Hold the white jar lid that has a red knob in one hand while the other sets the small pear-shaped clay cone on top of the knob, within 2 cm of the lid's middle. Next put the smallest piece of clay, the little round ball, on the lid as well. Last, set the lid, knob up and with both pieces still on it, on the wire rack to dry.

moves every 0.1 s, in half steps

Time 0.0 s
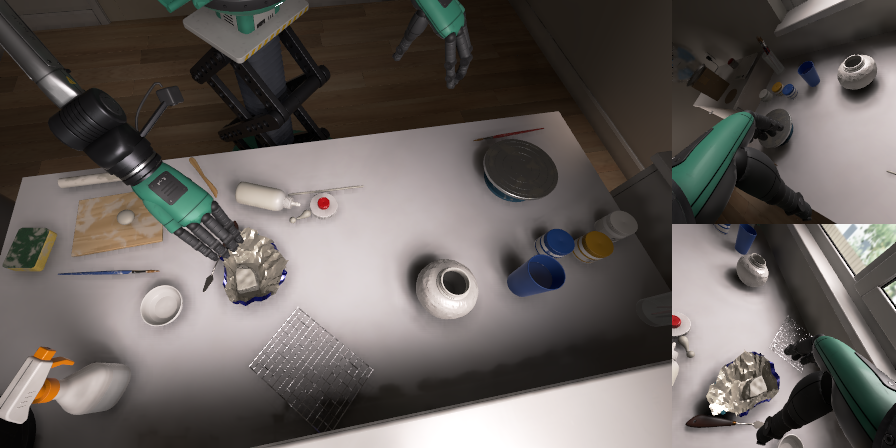C564 R446625312500600500580500440096t515488623i521606624m504606625r487607622l472604602e383528377 L543602381499600500419500559096t515512623i521394624m504394625r487393622l472396602e560572472

hold
Lm500502500
Li498500500m500519499r500511501l500502501
Li496500500m500544485r500542494l502524507
Li495500500m501556462r502564467l506554496
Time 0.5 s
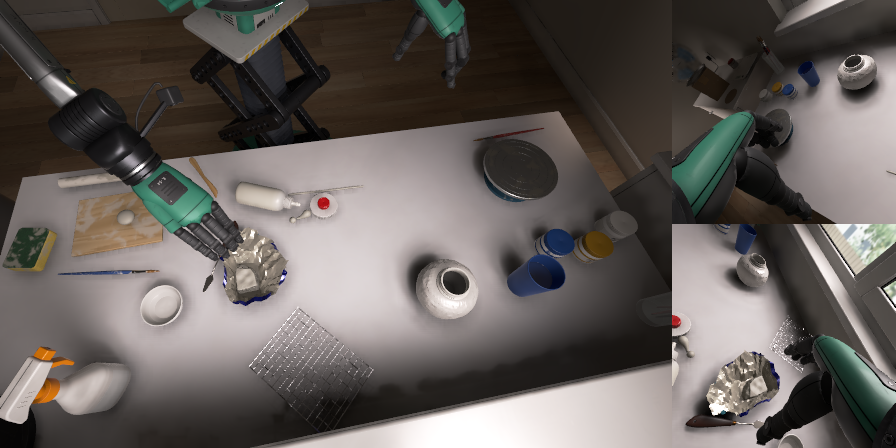C564 R446625312500600500580500440096t515488623i521606624m504606625r487607622l472604602e383528377 L543602381499600500419500559086t515512623i518395624m504427618r487421620l473410608e560572472

Lm502542456r503552448l507562468
Li498500500m502519468r502524453l504539454
Lm501504487
Lm501501494r500500493l500499484
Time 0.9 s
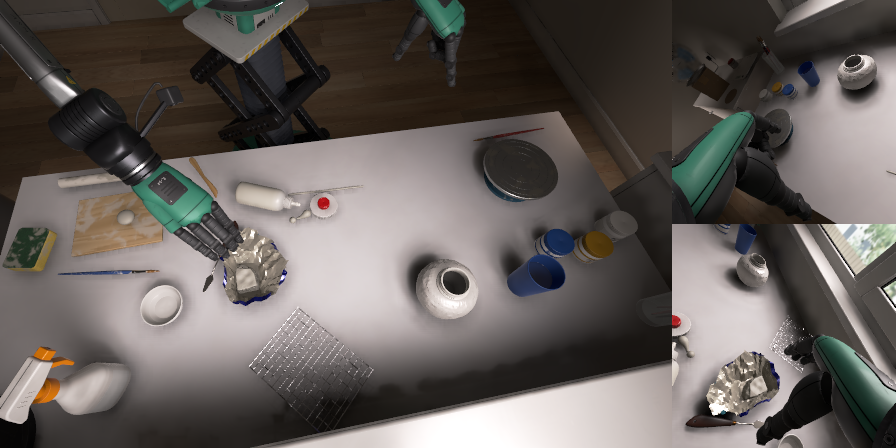C564 R446625312500600500580500440096t515488623i521606624m504606625r487607622l472604602e383528377 L543602381499600500419500559072t515512623i516395624m506456579r490460568l478461564e560572472

Lm500500495r500500498l501500495
Rm500498500 Lr500500498l501501497
Ri498500500m500481499r500489501l500498501 Ll501500498
Ri496500500m500456485r500458494l502476507
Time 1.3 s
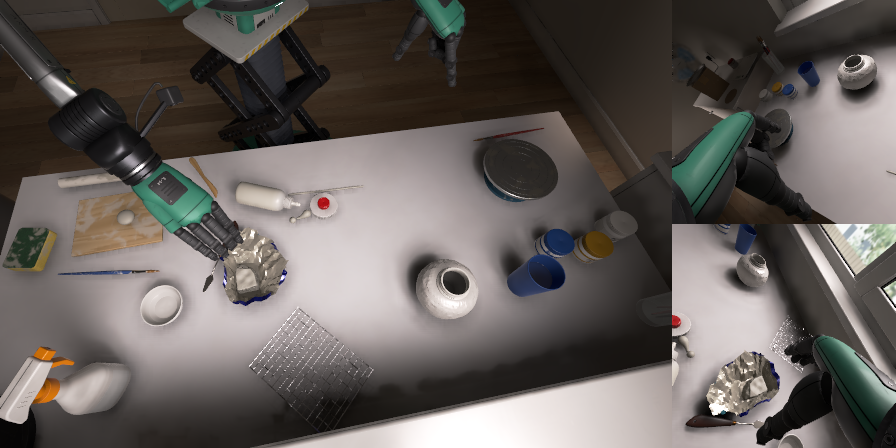C564 R446625312500600500580500440096t515488623i520606624m504595625r487600622l472603603e383528377 L543602381499600500419500559072t515512623i516394624m506456574r490460566l479461560e560572472

Ri495500500m502444462r502436467l506446496
Rm502458456r503448447l507438468
Ri498500500m502481468r502475456l504461454
Rl502488462
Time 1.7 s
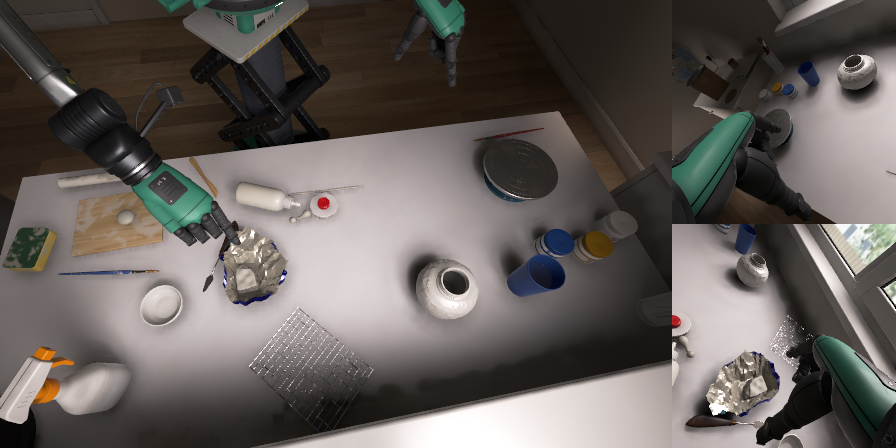C564 R446625312500600500580500440071t515488623i516604624m506544580r490539572l478538570e383528377 L543602381499600500419500559072t515512623i516394624m506456574r490460566l479461560e560572472

Rm500499494l500500484
Rm500500495r500501495l501500495
R500498500
L500506500e500518496
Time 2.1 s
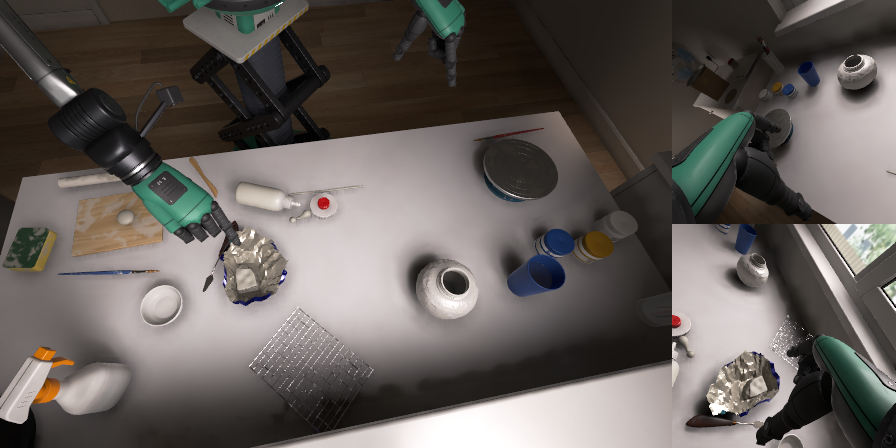C564 R446625312500600500580500440072t515488623i516605624m506543574r490540567l479538560e383528377 L544602381499600500419500559072t515512623i516394624m506456574r490460566l479461560e560572472

Rl500501499e499508508 L500512500e501534494
Re499512512 L500516500e501540492
Re499514514 L500518500e503542492
R500496500e499518516 L500522500500500500500e503546490
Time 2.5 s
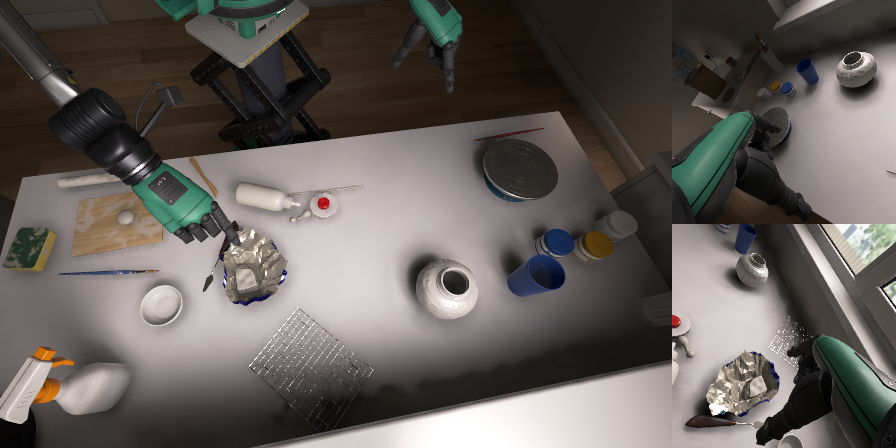C564 R446625312500600500580500440072t515488623i516605624m506543574r490540566l479539560e383530379 L544606381499600500419499559072t515512623i516394624m506456574r490460566l479461560e561580470

Re498522520 L500528500e503552490
Re500526522 L500530500e505556488
Re500530524 L500534500e505558488
Re500534524 L500538500e507562485
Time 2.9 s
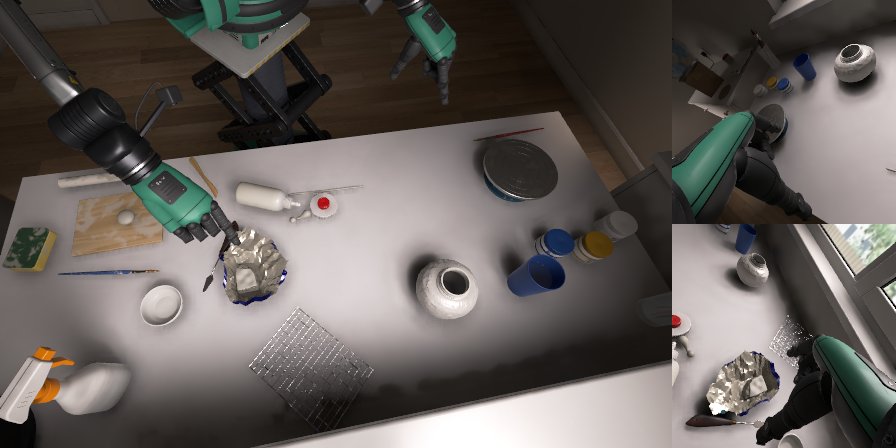C564 R446625312500600500580500440072t515488623i516605624m506543574r490540566l479539560e383536384 L544614381499600500419499559072t515512623i516394624m506456574r490460566l479461560e562592468

Re502536526 L500538500e507564485
Re502540526 L500542500e507566483
Re494552525 L500542500e507566483
R502496500e482570522 L500544500e507568483
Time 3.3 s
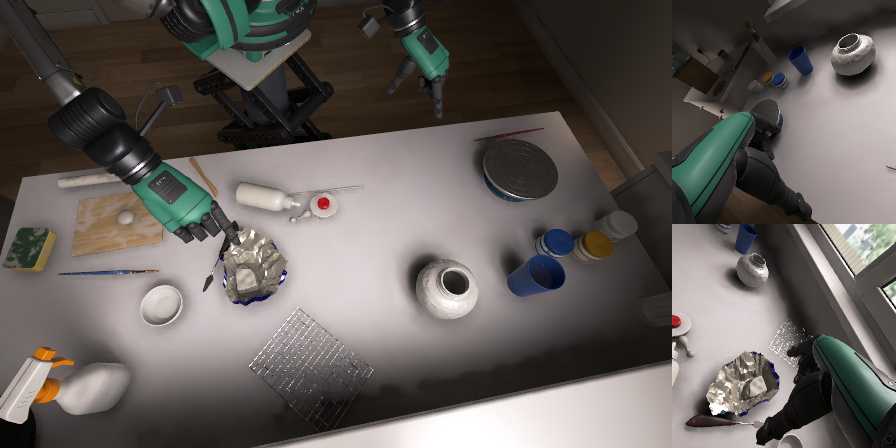C564 R446625312500600500580500440072t515488623i516605624m506543574r490540566l479539560e383545389 L544622381499600500419499559072t515512623i516394624m506456574r490460566l479461560e563606465

Re476582518 L498544500e506568481
Re479584514 L498544500e506568481
Re485582511 L500542500e506564481
Re489580507 L500542500e511554483
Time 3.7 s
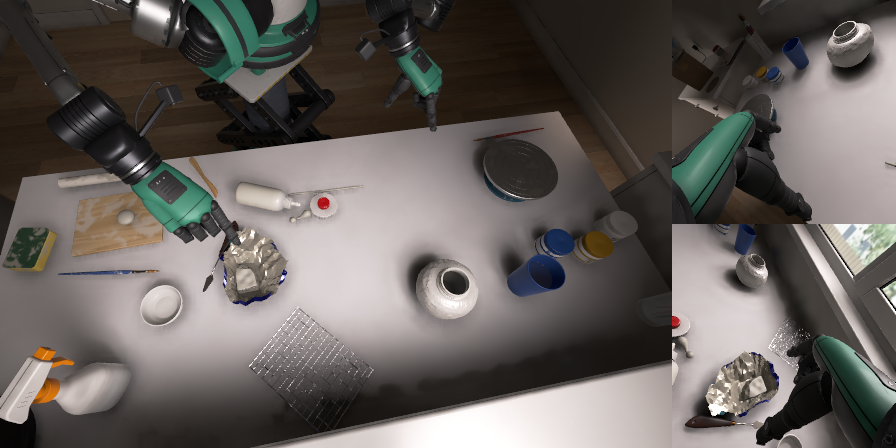C564 R446625312500600500580500440072t515488623i516605624m506543574r490540566l479539560e379562393 L544632381499600500419499559072t515512623i516394624m506456574r490460566l479461560e565621461

R500500500e494576505 L500540500e517538488
Re498572502 L500536500e521528490
Re502568502 L500534500e523526490
R500500498e506566499 L500532500e521524488
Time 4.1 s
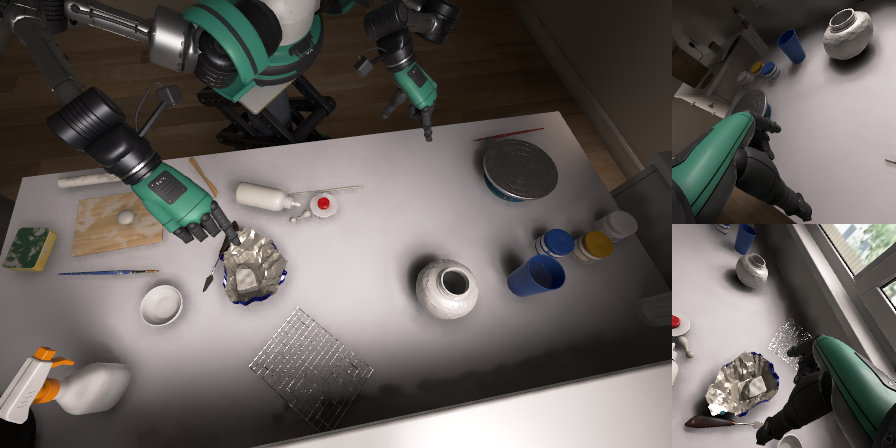C564 R446625312500600500580500440072t515488623i516605624m506543574r490540566l479539560e378578394 L544641381499600500419500559072t515512623i516394624m506456574r490460566l479461560e569628459

Re506558497 L500528502e519522490
R500500500e506546497 L498524502e515516493
Re506534497 L498518500e512510495
Re506526497 L498514500e510508497
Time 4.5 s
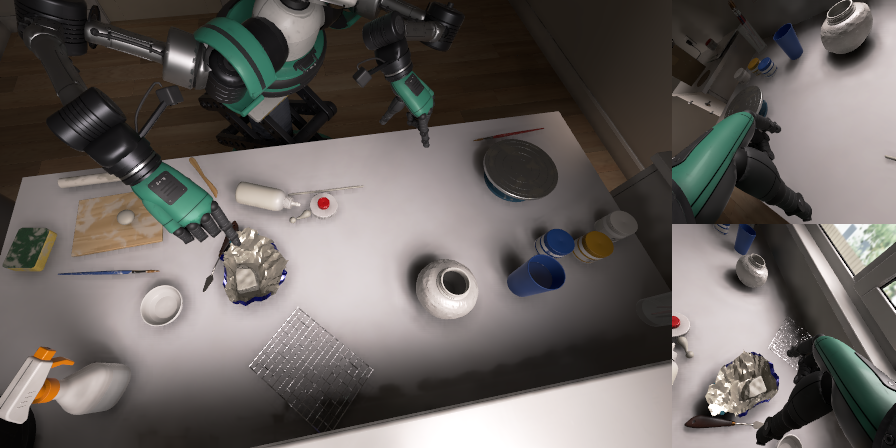C564 R446625312500600500580500440072t515488623i516605624m506543574r490540566l479539560e380589393 L544646381500600500419500559072t515512623i516394624m506456574r490460566l479461560e572632457

R500502500 L498510500e508506497
L500508500
L500502502
hold
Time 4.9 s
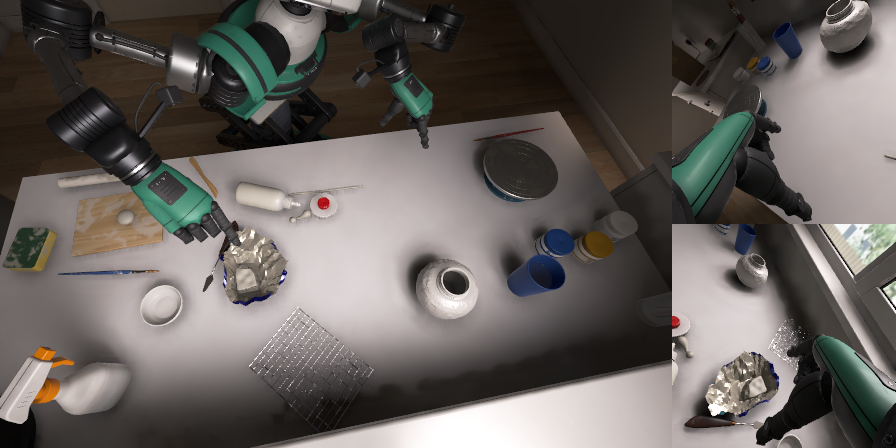C564 R446625312500600500580500440072t515488623i516605624m506543574r490540566l479539560e380591393 L544646381500600500419500559072t515512623i516394624m506456574r490460566l479461560e573632456

hold
hold
hold
R504492502502498500500t500502501i500498501e497510490
R511482507506496497500t500507501i500493501e496516480
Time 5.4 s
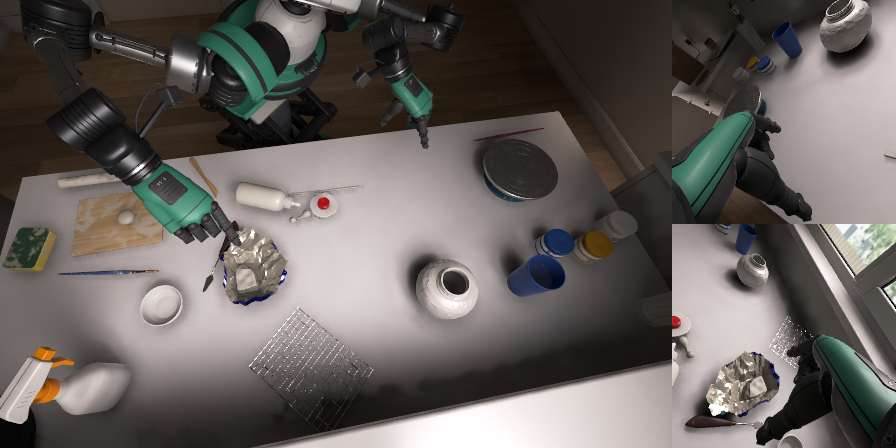C564 R447624312500600501580500441071t515488623i516605624m506543574r490540566l479539560e380592392 L544647382499600500419499559072t515512623i516394624m506456574r490460566l479461560e573633457

R526482520514494495500t500512501i500489501e495520470
R543488534521492490500t500514501i499488501e499514468
R556494543527488488500i499487500e503508468
R563498549529488487500i500487500e507506465
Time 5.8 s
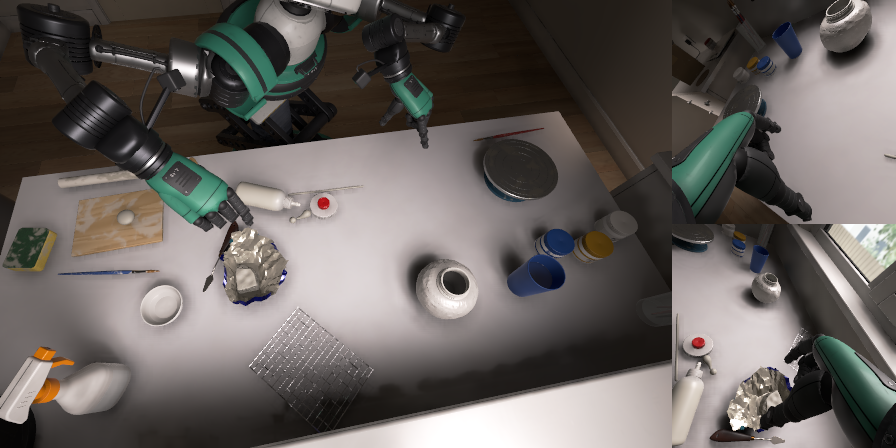C564 R455622319507599515584502446049t515503626i515591625m506543574r490540566l479539560e380595386 L543647382499600500419499559072t515512623i516394624m506456574r490460566l479461560e573633456

R563502549529488485500t500503498i500489500e507502467
R560504547531486485500t500508499i500488500e509500469
R556508543531486485500t500511500i500488500
R552518538529488485500t500511500i500488500
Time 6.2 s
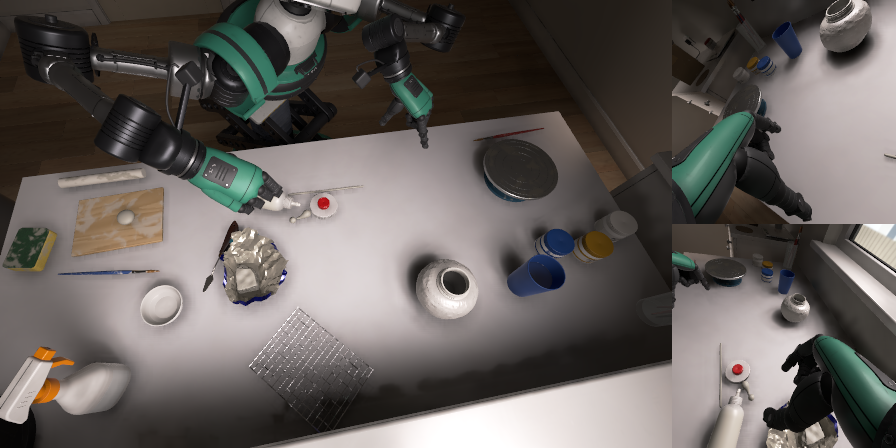C564 R469622330514592537589504455034t515511624i515575625m506543574r490540566l479539560e382595379 L543647382499600500419499559072t515512623i516394624m506456574r490460566l479461560e573633456

R541544531521492488500t500511500i500495500
R528570524511496493500t500510500i500495500
R515588513t500510500 L498500500
R504596504t500501499i500494499e494516497
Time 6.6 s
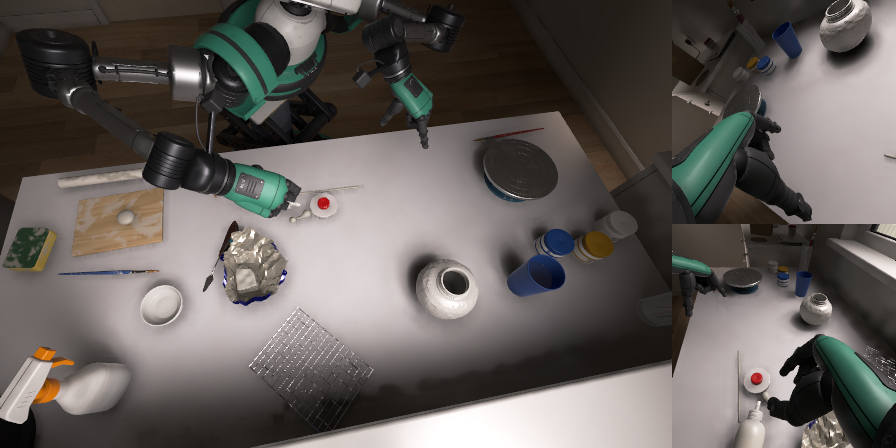C564 R476636335517587547591504460018t515523625i515568626m506543574r490540566l479539560e382598375 L543647381499600500419499559072t515512623i516394624m506456574r490460566l479461560e573633456

R500600500t501512497i502484496m500500498r500500498l500500498e495516492
R500600500t500503500i500499500m500500501r501500500l501500500e499512490
R498594502t500508499i500495499m500500499r500500499l500500499e501510488
R498582502t499496502i498508502m500500501r500500501l500500501
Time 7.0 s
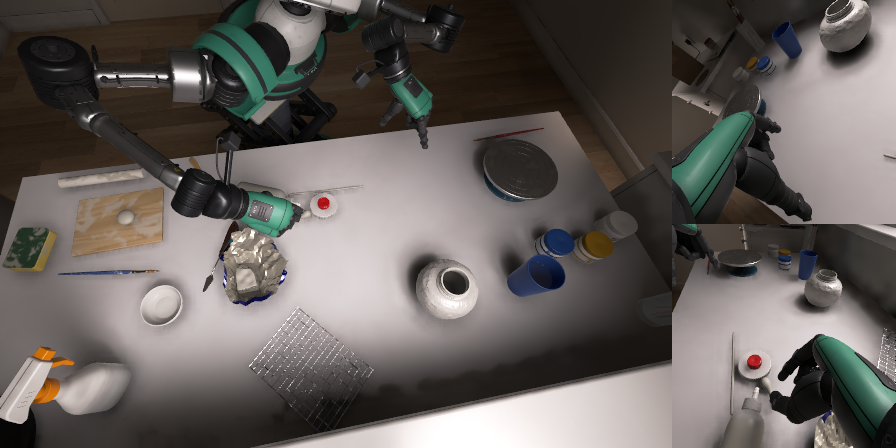C564 R476657335517587547591504460008t516530624i516561624m506543574r490540566l479539559e381601373 L543647381499600500419499559072t515512623i516394624m506456574r490460566l479461560e573633456

R500560500t499498501i499505501
R500540500500500500500
R500520500
hold
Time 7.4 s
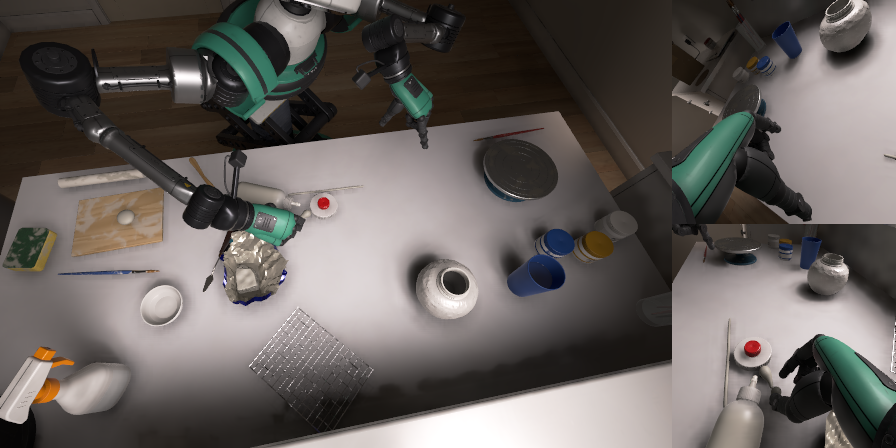C564 R476667335517587547591503460012t515527624i515566625m506543574r490540566l478539559e382602371 L543647381499600500419499559072t515512623i516394624m506456574r490460566l479461560e573633456

hold
hold
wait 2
R498504502
R498508504
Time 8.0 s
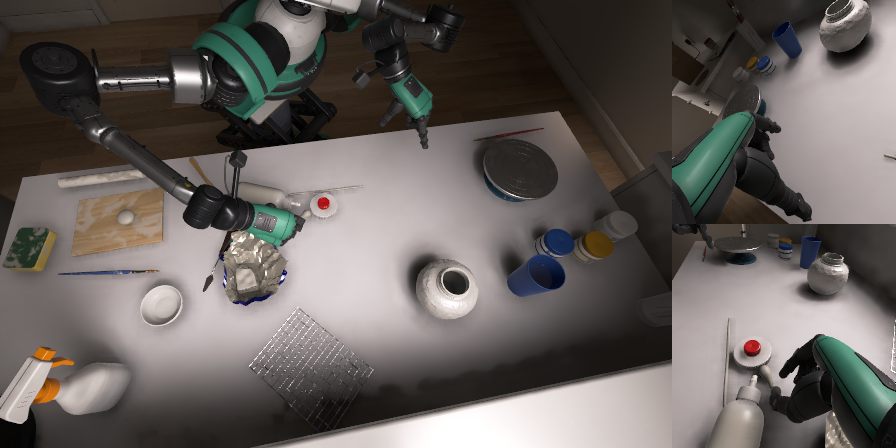C564 R476667335517587547591504459012t515527624i515566625m506543574r490540566l478539559e382602371 L543647381499600500419499559072t515512623i516394624m506456574r490460566l479461560e573633456

R500510504
R500510502
R500510502
R500510502
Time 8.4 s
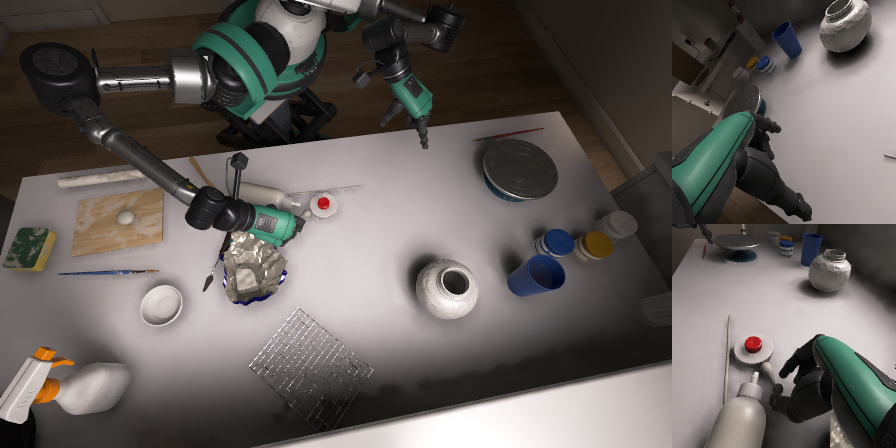C564 R476669336517587547591504459012t515527624i515566625m506543574r490540566l478539559e382602370 L543647381499600500419499559072t515512623i516394624m506456574r490460566l479461560e573633456

R500510500
R500510500
R500510500
R500510500
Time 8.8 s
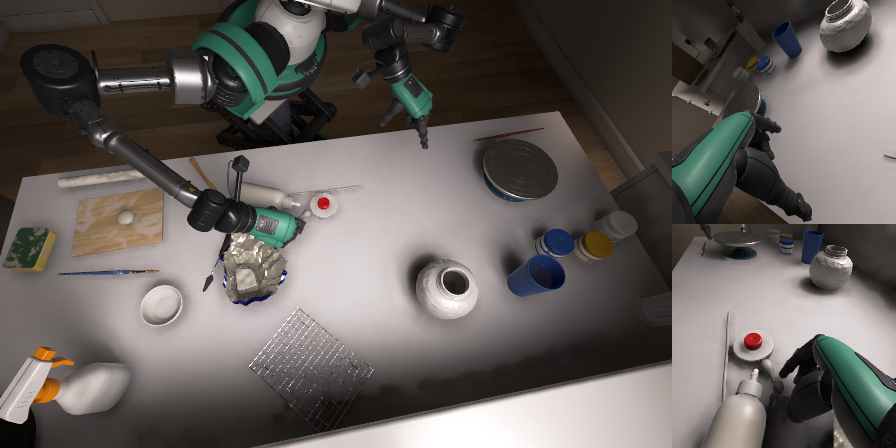C564 R476672336517587547591504459012t515527624i515566625m506543574r490540566l478539559e382602370 L543647381499600500419499559072t515512623i516394624m506456574r490460566l479461560e573633456

R500510500
R500508500
R498498500
R498498502
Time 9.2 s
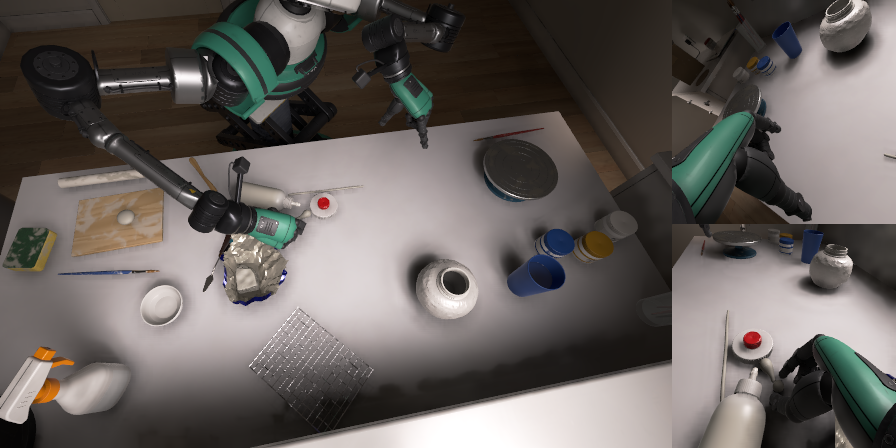C564 R476673335518587547591503459012t515527624i515565625m506543574r490540566l478539559e383603369 L543647382499600500419499559072t515512623i516394624m506456574r490460566l479461560e573633457

hold
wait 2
R500500500
Rt500505500i500496500
R500496500t500506500i500495500
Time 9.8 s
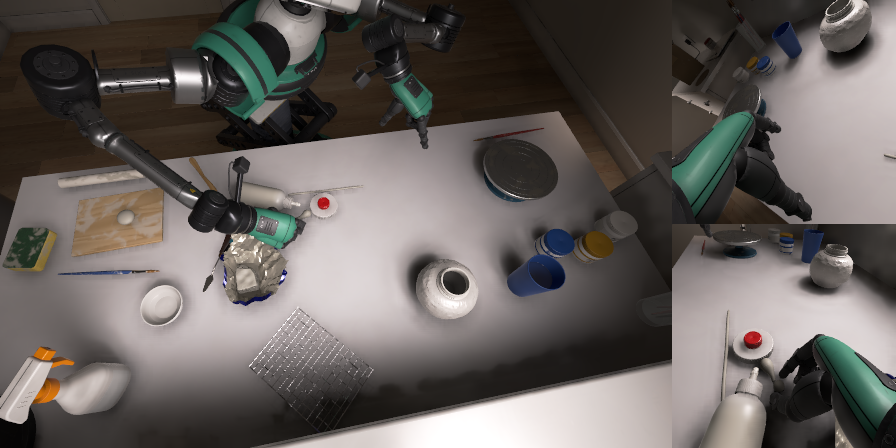C564 R476673336517587547591504459011t515528625i515565625m506543574r490540566l478539559e383602369 L543647381499600500419499559072t515512623i516394624m506456574r490460566l479461560e573633456

Rt500506500
Rt500502500i500498500
R500498500
Rt500502499i500498499
Rm500500499r500500499l501500499
hold
Rr500500498
Rm500500499
hold
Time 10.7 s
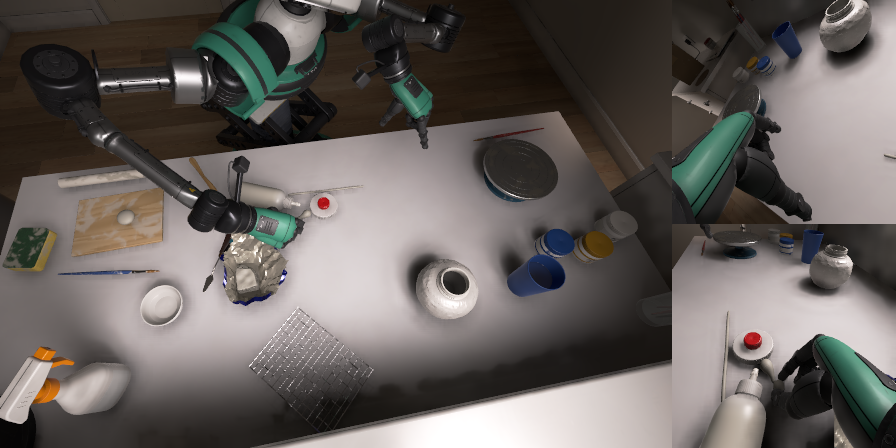C564 R476672336517587547591504459004t515533624i515561625m506543573r490540565l479539558e383602369 L543647381499600500419499559072t515512623i516394624m506456574r490460566l479461560e573633456

R500494500
R500480500
R508466501
R531464505
